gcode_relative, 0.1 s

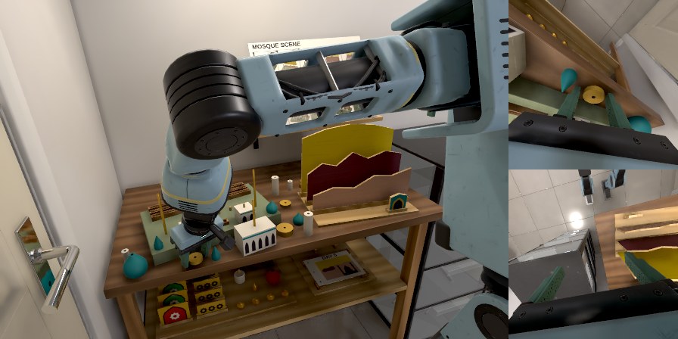R 341 -132 279, 0 0 -100, 0 100 0, 110. L 284 630 16, 31 15 -94, -43 90 0, 46. Base. Camera -337 633 513, 88 -23 -41, -28 -96 -5

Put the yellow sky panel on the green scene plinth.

T2 G91 G1 X-0.4 Y-0.3 Z7.0
